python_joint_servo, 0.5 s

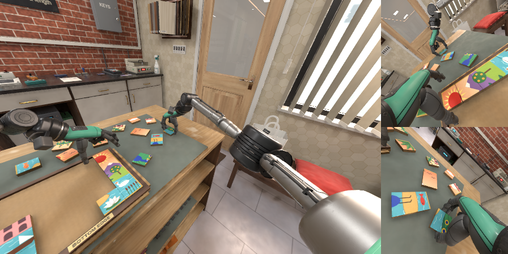R joints 89 18 -59 37 76 -62 -24, 748 -163 27, 0 0 -100, 82 58 -1, 53, tips 15 12 124, 24 80 126, 6 80 126, -10 40 66, -21 39 59. L joints 109 45 -106 81 126 -41 -42, 629 128 51, 8 -14 -99, -49 86 -16, 96, tips 15 9 124, 24 -102 125, 7 -102 125, -10 -41 66, -21 -39 59. Torso joints 188. Base. Camera 175 -34 406, 79 -34 -52, -36 -93 7
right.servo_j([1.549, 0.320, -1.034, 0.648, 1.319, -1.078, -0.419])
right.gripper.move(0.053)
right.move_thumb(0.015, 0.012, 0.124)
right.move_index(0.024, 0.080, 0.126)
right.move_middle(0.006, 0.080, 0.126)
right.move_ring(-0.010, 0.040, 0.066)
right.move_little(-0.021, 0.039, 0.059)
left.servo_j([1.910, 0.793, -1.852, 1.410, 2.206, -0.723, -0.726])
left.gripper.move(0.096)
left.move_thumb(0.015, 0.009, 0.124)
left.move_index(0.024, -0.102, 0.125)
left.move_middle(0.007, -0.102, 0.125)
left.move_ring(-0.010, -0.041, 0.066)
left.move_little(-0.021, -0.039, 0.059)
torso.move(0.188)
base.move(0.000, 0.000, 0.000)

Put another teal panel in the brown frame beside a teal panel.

right.servo_j([1.545, 0.384, -1.011, 0.864, 1.350, -1.190, -0.421])
right.gripper.move(0.037)
right.move_thumb(0.016, 0.022, 0.123)
right.move_index(0.024, 0.077, 0.125)
right.move_middle(0.006, 0.077, 0.124)
right.move_ring(-0.010, 0.040, 0.061)
right.move_little(-0.021, 0.039, 0.054)
left.servo_j([1.837, 0.805, -1.698, 1.100, 2.391, -1.340, -1.396])
left.move_thumb(0.015, 0.011, 0.124)
left.move_index(0.024, -0.104, 0.125)
left.move_middle(0.007, -0.104, 0.125)
left.move_ring(-0.010, -0.040, 0.065)
torso.move(0.187)
